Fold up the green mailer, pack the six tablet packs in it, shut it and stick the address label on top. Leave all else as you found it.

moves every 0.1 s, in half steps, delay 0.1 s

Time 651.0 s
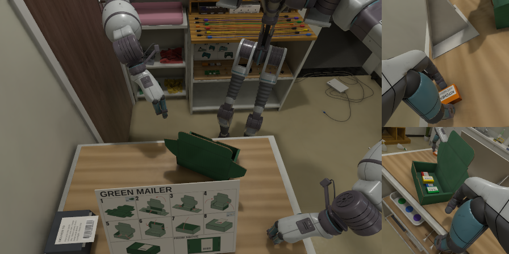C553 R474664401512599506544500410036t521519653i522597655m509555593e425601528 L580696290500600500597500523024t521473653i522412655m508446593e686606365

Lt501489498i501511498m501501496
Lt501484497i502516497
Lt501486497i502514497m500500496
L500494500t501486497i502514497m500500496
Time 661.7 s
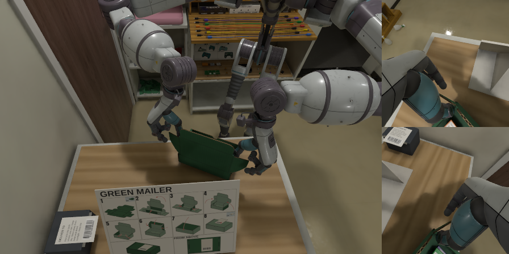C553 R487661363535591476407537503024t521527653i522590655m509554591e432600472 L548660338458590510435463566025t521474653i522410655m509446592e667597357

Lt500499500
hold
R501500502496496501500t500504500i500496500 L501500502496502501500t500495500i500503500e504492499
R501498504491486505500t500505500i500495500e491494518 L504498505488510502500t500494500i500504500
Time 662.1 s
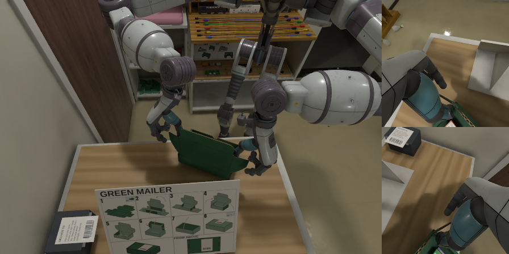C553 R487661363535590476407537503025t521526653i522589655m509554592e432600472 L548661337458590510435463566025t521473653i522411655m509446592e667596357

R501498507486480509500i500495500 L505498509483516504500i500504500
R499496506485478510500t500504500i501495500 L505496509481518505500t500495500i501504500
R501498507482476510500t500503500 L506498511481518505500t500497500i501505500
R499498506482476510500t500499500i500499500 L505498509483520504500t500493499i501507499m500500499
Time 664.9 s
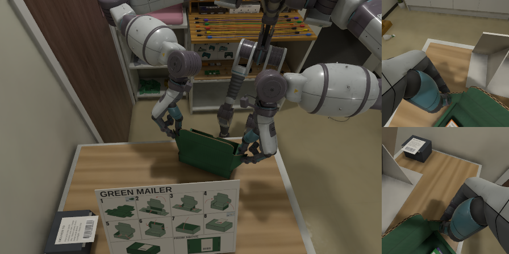C553 R491660367532589468405532494000t521548652i525565654m509555582e431600476 L548660345455589500438468571000t521450652i525432654m509446583e668598358

R534502500508530491500 L476502525513470503500e454508491
R537506501504528492500t504527488m500501498 L476504528508472504500
R538506499496522495500 L475504526502478506500m500498499
R537508498492514496500 L472506523496486508500
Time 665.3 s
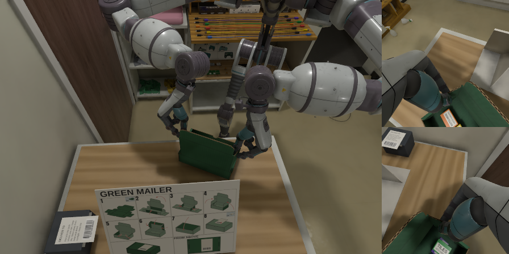C553 R496661368530589465408537514000t523546653i525565654m509555579e433602470 L544660349454589496425463555000t523450653i525432654m509446580e660600356

R532510497489504499500 L477508522491496508500
R521512503485492504500 L490510519487506506500
R513512510485484507500 L500512518484516506500
R510514515484482508500t500530488 L504512517482520507500
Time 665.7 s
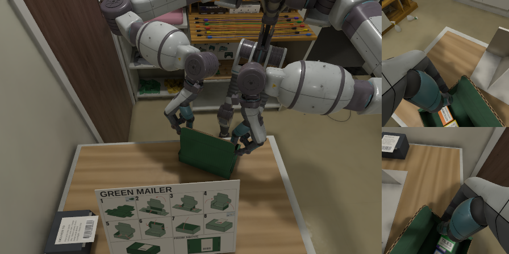C553 R499661369525587457407534514000t525545653i525565655m509556578e434604470 L543661352452587487424466555000t525451653i524430655m509444579e659601356

R510516515482480507500 L505514519482520507500t499472488i505529487m500500499e525502505
R510518515481480508500 L505516519481518508500e525502505
R508518516479480509500 L504516517479518507500
R508520516480482511500e490508535 L504516517477518506500
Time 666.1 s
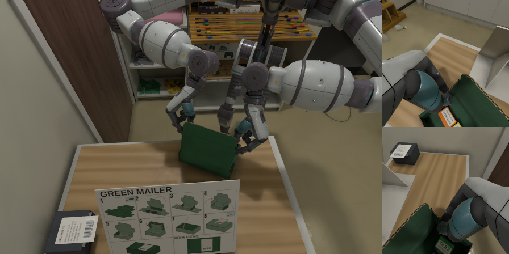C553 R500663372522584450403526501000t525546653i525565655m509556578e431606477 L545663354449584480431474567000t525450653i526431655m509444578e663601357

R511522517479482512500t499529488e491512533 L505520519477518506500e520526509
R514528520476486512500e495520532 L505526525475516508500e521550513
R518538524473486512500e498542538 L506534529471514509500e521572519
R519544526471486516500e503562544 L505540532466514510500e520582525
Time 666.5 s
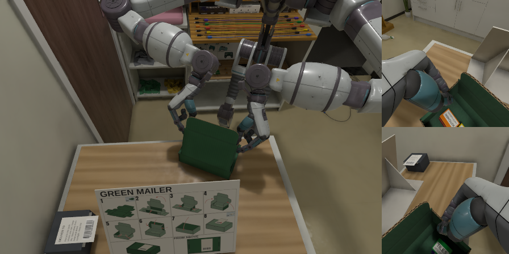C553 R500666377518578440402515489000t525546653i525565655m509556578e430609483 L548666358445578471438485577000t525450653i526431655m509444578e666609359

R518548524473484517500e507574549 L504546530466516510500e520584528
R518550522474484516500e511574551 L503548529469516507500t497472488e521578529
R517554517479486515500e512570549 L502550524474514503500e521576532
R514554514482486512500e515566547 L498550520478514502500e522570533
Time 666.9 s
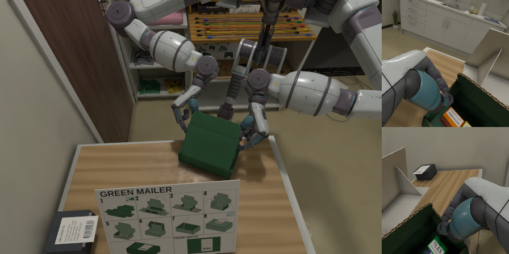C553 R502673382513568428402499481000t524545653i525565655m509556578e432623492 L550673363440568458444501583000t525451653i526431655m509444578e669625365

R512552508485488510500e513552541 L497548515481512502500e526566535
R509550505489488509500e507534531 L497546513486512501500e528560534
R507538502495488507500 L498536507490512500500e525544531
R507530499 L497528505e523532522
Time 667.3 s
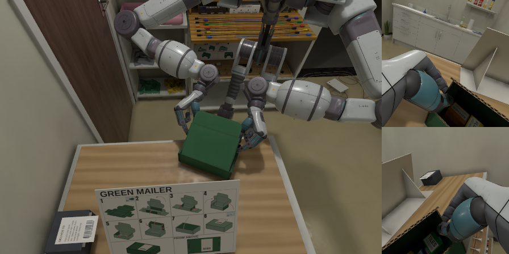C553 R503680384510560421403487478000t524544654i525566655m509556578e434632497 L551680365437561451447513584000t524453654i526430655m509444578e673637371

R506518498502492499500t500516495i503485494 Lt499484494i501515494e518516516
Rt500501500i500499500 L496510501t500499500i500501500
Rt499500500i499500500 Lt500501500i501500500
Rt499500500i499500500 Li501499500
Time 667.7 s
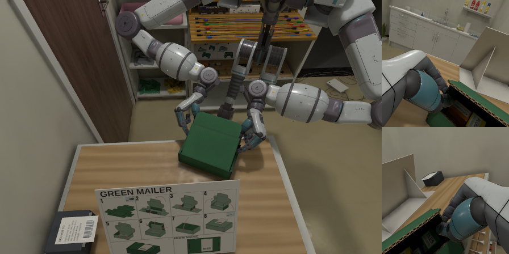C553 R504682384511559420404486476000t526542654i526567655m509556578e434632498 L551681365436560451449514585000t525455654i526430655m509444578e675639373

Rt499500499i500500499 Lt499499499
Ri500500499 Lt499499499i500499500
Rt499497499i499504499m500500501 Lt499504499i499496500m500500501
Rt497493499i498510499m500499507 L496508498t497508499i498491500m500501506
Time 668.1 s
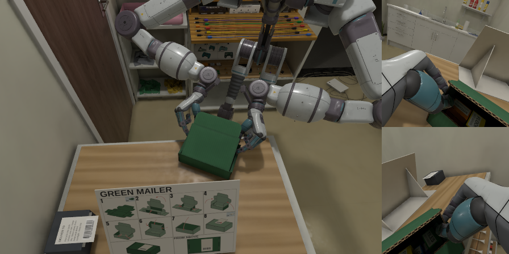C553 R504682384512560421404486475001t525541654i525569655m509556578e434631498 L551681366436560453450513586000t525456654i527428655m509444578e676639373

Rt496493499i497512499m500498509 Lt496509499i497490500m500501507
Rt497498500i497512500m500498509 Lt497504500i497490500m500500507
Rt499502500i497510501m500498505 Lt499500500i496492500m499500507
Ri499503501m500500503 Li499501500m499500507
